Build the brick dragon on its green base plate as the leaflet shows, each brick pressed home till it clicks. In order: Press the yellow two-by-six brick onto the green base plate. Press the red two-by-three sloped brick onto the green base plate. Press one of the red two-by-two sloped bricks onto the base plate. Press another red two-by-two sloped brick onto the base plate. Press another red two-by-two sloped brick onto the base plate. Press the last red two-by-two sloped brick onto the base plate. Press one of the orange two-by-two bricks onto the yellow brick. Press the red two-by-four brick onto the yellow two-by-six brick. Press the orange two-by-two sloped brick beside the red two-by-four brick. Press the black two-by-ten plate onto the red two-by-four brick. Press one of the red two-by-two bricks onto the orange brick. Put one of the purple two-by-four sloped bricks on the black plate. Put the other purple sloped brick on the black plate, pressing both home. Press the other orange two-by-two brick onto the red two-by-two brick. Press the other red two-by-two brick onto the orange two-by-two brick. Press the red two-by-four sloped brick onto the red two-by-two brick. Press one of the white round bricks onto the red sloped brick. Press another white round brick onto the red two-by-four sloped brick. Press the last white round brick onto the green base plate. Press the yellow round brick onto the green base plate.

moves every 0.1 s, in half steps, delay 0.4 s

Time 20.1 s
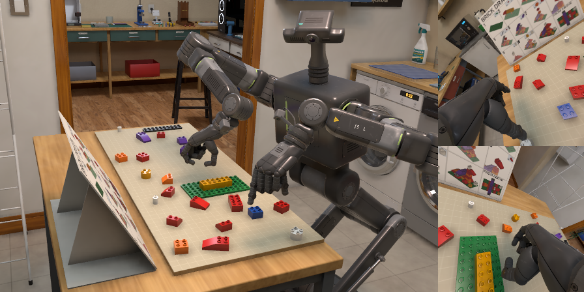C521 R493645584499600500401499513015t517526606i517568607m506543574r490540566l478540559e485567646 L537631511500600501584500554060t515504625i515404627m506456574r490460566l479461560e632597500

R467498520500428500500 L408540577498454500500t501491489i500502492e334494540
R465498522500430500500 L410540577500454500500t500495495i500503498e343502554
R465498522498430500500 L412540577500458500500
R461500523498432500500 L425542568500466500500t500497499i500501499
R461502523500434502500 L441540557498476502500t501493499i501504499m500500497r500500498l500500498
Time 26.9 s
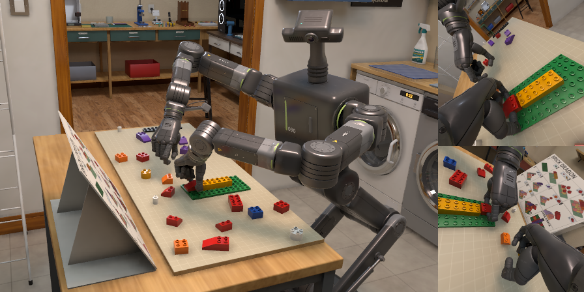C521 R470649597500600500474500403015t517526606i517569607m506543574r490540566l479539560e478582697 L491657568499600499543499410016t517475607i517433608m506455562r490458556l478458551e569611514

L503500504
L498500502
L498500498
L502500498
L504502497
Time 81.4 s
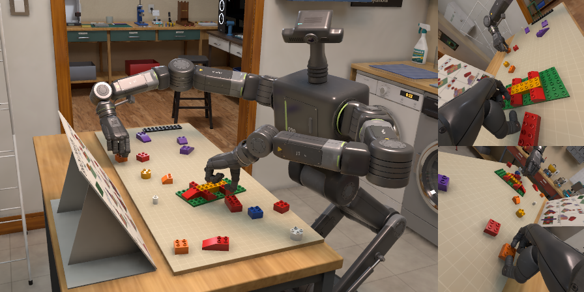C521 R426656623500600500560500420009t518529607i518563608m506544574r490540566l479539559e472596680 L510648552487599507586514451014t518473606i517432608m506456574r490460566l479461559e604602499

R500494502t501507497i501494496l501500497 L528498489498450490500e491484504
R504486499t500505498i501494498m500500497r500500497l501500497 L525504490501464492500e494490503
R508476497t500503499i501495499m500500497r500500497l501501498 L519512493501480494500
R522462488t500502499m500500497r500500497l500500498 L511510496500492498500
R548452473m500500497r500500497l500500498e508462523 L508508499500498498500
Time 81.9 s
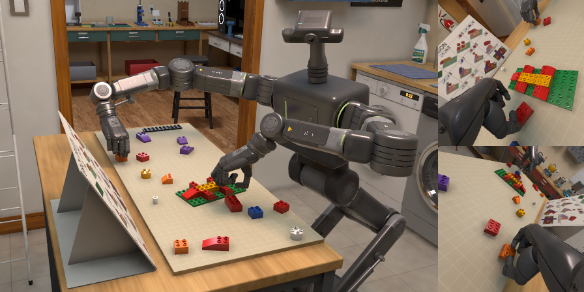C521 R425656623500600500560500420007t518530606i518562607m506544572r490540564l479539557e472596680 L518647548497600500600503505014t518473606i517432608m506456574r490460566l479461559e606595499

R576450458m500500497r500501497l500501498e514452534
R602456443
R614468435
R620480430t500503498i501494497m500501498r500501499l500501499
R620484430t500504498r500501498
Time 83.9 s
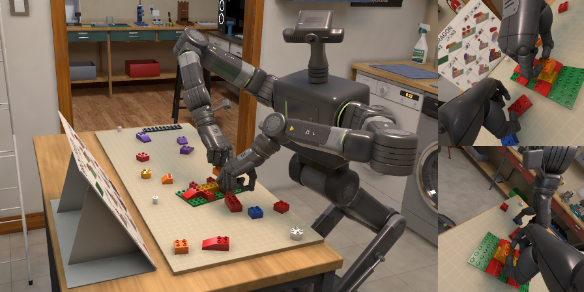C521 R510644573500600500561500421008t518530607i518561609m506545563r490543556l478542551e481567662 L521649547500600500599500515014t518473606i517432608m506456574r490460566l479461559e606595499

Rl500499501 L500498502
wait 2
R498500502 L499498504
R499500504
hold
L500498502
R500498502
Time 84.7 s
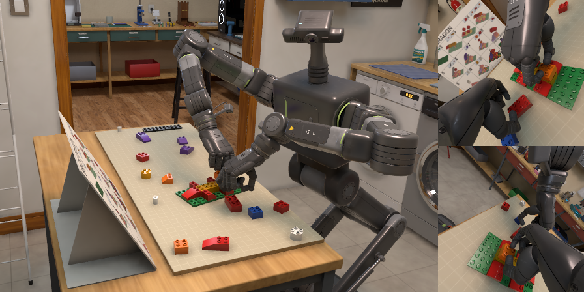C521 R510646573500600500561500421008t517530607i518561609m506545564r490543557l478541552e481568661 L521649547500600500599500515014t518473606i517432608m506456574r490460566l479461559e606595499

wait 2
R498506500498500498500
R496512501495500497500
R498512502
hold
R500500502
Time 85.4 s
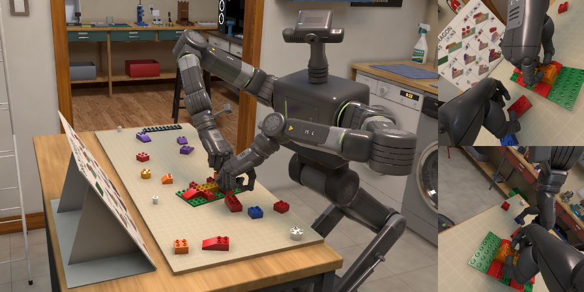C521 R510646573500600500561500421008t517530607i518561609m506545564r490543557l478541552e481568661 L520649547500600500599500515014t518473606i517432608m506456574r490460566l479461559e605595499

hold
R500500500
R502500500
Rt500504498r500500501
R503502504i501493496
Rt500505497i501492496m500500499r500500499l500501499
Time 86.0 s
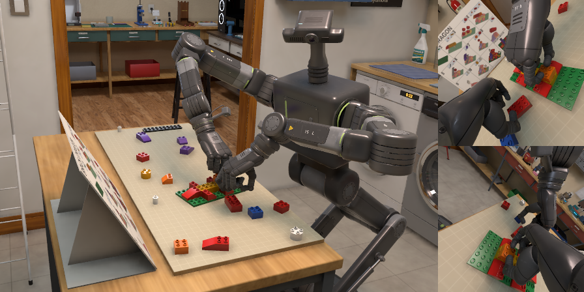C521 R509648573502600498561497421008t517530607i518561609m506545564r490543557l478541552e479570662 L521649548500600500599500515014t518473606i517432608m506456574r490460566l479461559e605595500

R500506502t500506497
R500512500502500502500t501507496i502491495
R500520500505500503500t501508496i502490494m500500499
R502526502
R502526502504500501500i501490496
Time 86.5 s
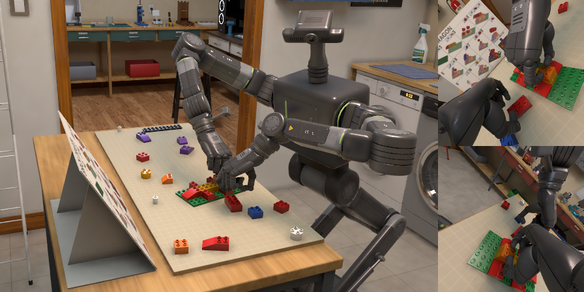C521 R510649573502600498561497421008t517530607i518561609m506545564r490543558l478541552e479570662 L520649547500600500599500515014t518473606i517432608m506456574r490460566l479461559e605595499

R502526502r499501499
hold
hold
R500512502t501504499i501495499
R500500502t500501500i500499500r501500500
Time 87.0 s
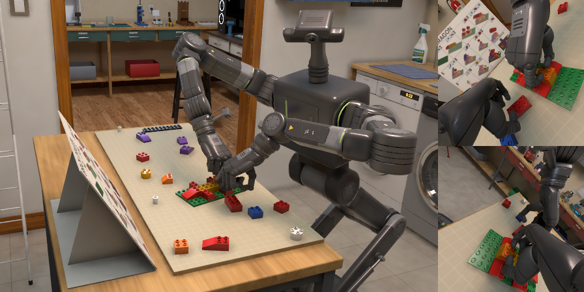C521 R509650573500600500561499420008t517530606i518562607m506545563r490543556l478542551e480570659 L520649548500600500599500515014t518473606i517432608m506456574r490460566l479461559e605595500

R502496502t500499500i500501500
R502494502t500498500i500502500 L500500502500496500500
R502486502t500497500i500503500 L498516502500482502500
R501478504t500499500i500501500m500500501r500499501l500500501 L498532500500470502500
R498466511t500498500i499503500m500499505r499499502l501498503 L498536500500476500500
R490456524m500500506r500497504l501497504 L498530500t500498501i501503500
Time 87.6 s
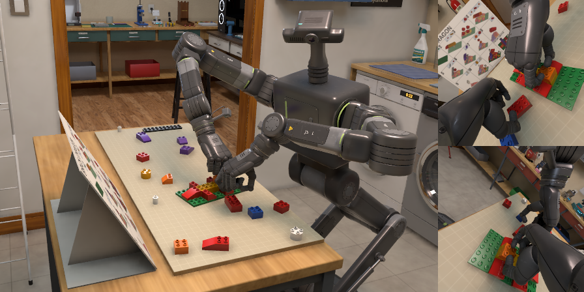C521 R509650573501600501561500421009t517530606i518562607m506545563r490543556l478542551e480570659 L520649547500600500599500515014t518473606i517432608m506456574r490460566l479461559e605595499

R476450559500502500500m500500506r500498506l500499504 L500518502t500496501i501505500
R460454594500504500500m500500506r500499504l500500503 Lt500496500i501505500
R450470621500504500500m500499505l500500503 Lt500497500i499500500
R447488627500504500500r500500502 Lt500499499i500503499
R446498629500506500500r500500502e509556641 Lt500498498i501505498m500500498r500500498l500500498
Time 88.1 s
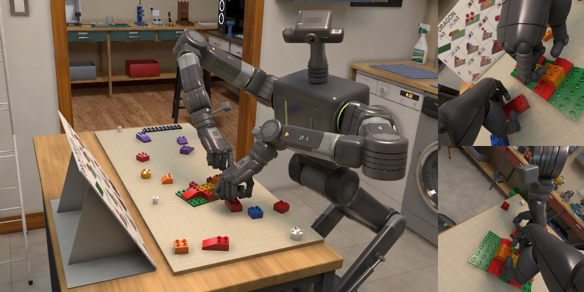C521 R509644575500600501561500420013t518527606i518566607m506544567r490542559l478540554e481567663 L520656547500600500596500529014t518473606i517433608m506456574r490460566l479461559e601598500

R446504629500506500500r500500502l501500501e513584642 L502500502t500499498i501505498m500500497r500500497
R446508629502506502500r500500502l501500501e524592634 L502498502m500500497l500500497
R446510629502506502500e538590621 L500492502t500496499i500503499m500500497r500500497
R447510627502506500500l500500501e548588609 L500482502500502500500m500500497r500500497l501499498
R447510627502508500500e558580597 L500472502500506500500t500497500i500503500m500500497r500500497l501499498
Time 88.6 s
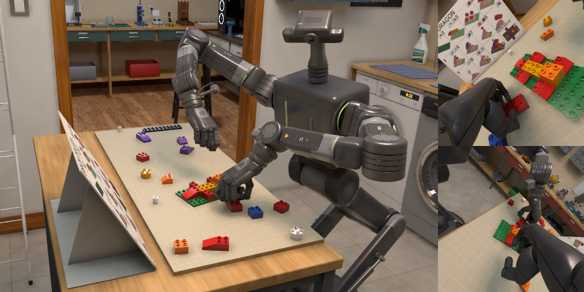C521 R497638602500600500557500418014t518526606i517567607m506543574r490540564l478539558e482571695 L519656547499600500596500529011t517471607i517434608m506456574r490460566l479461559e601599500

R445510627502508502500 L495460505500520500500t501498499m500500497l500499498
R446508629502508502500 L488452512500536500500m500500497r499499498l500500498e507472503
R446508629502506500500 L475452521500552500500l500499498
R444508630502506500500 L466460528500562502500t500496498i501504498
R444510630502506500500 L462470535500566502500
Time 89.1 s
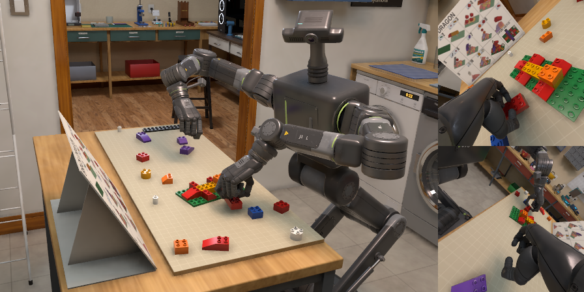C521 R482640636500600499552499415014t518526606i517567607m506543574r490540566l479539560e495597729 L519653548500600500596500526008t517470607i518438607m506456568r491460560l479460555e602597500

R445510627504506499500 L460478536500566500500i501505498r500499499
R445510627504506501500e531534517 L460478536500566500500t500495498i501506497m500499499r500499498l500500499
R446510629502506502500e522530510 L460480536502568502500t500494498i501507497m500499498
R447514627502506502500e513520506 L460482536502566502500t500493497i501508496r500499498l500500499
R450516621502504500500e504506501 L460490536500562502500t500492497
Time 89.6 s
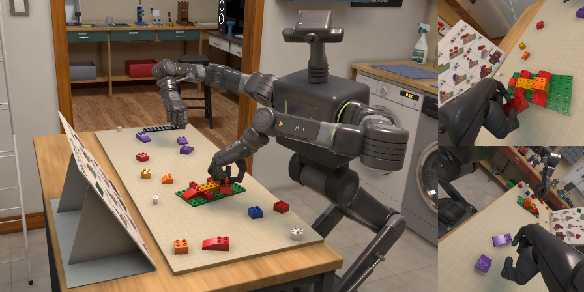C521 R470642665500600499547499412014t518526606i517567607m506543574r490540566l479539560e507609739 L513644553500600500599500485007t518469606i518437608m507456565r490459559l478459553e599593501

R458522605e500496500 L467508530500554500500t500492496m500500499r500499499
R466524583502502500500e494484499 L478528522500542500500i501509496
R479524554 L490534510500526502500i502509496
R489518528 L498526502500512502500
R498510513 L502514500500504502500t500494498i501507497
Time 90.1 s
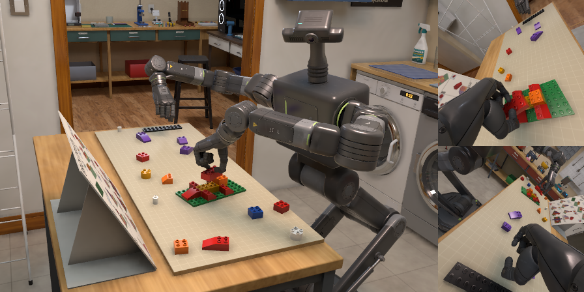C521 R457646695500600499543499410014t518526606i517567607m506543574r490540566l479539560e512616742 L502640562500600501576500435008t518469607i518438608m507455564r490458556l478459551e585596505

R501504504502500502500 Lt500496498i501505497
Lm500500501r500500501
R502498500 Li501505498m500500502l501500501
hold
hold
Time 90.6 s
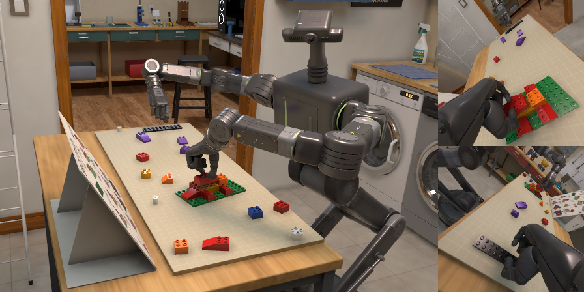C521 R451652708500600499542499409014t518526606i517567607m506543574r490540566l479539560e511614742 L498646566500600501561501421008t518469607i518438608m507455563r490457556l478459551e579602507

L504498499
R504496497 L506496497
hold
R504496497
hold
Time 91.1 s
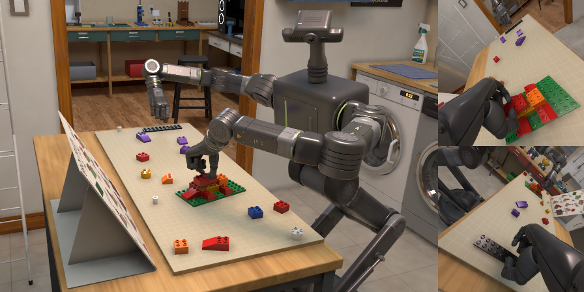C521 R451652708500600500542500409014t518526606i517567607m506543574r490540566l479539560e511614742 L498646566500600501561501421008t518469607i518438608m507455565r490457557l479459552e579602507

hold
L506508501500504500500
L508516501502506500500
L508516501502506500500
L506508499
L506502501
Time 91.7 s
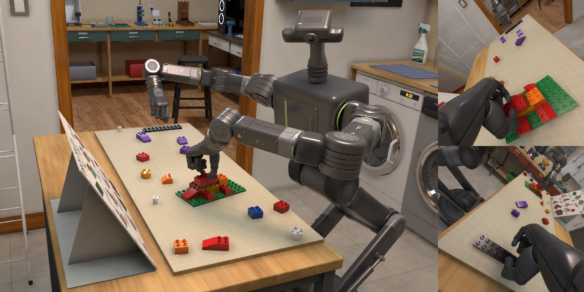C521 R451652708500600500542500409014t518526606i517567607m506543574r490540566l479539560e512614742 L499646565500600501561501421008t518469607i518438608m507455565r490457557l479459552e580602507

L508502501i501506497
L506502501t500495498m500500499
L502502502t500494497i502507496r500500499l500500499
L500500500i501506497m500500498
L500500498i501507496
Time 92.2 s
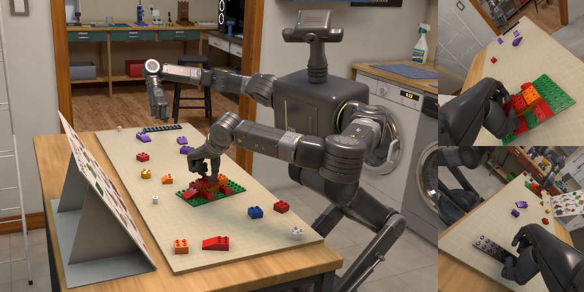C521 R451652708500600500542500409014t518526606i517567607m506543574r490540566l479539560e512614742 L500649566500600502558501419008t518469607i518438608m507455565r490457557l479459552e580604507

L502502498t499493497i501508496
L502506500t500492497i502509496
L504514499
L504524499498500498500
L504532499
L504538499t500491497i501509497e498506500
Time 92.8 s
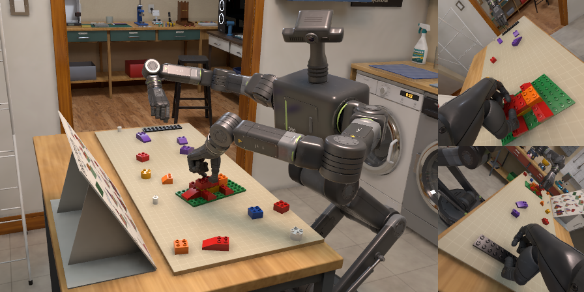C521 R451652708500600500542500409014t518526606i517567607m506543574r490540566l479539560e512613742 L500649566500600502558501419008t518469607i518438608m507455563r490457556l478459551e580604507

L504534499e498506500
hold
hold
L504516499t500494498i501507498
L504500499t500498500i500502500
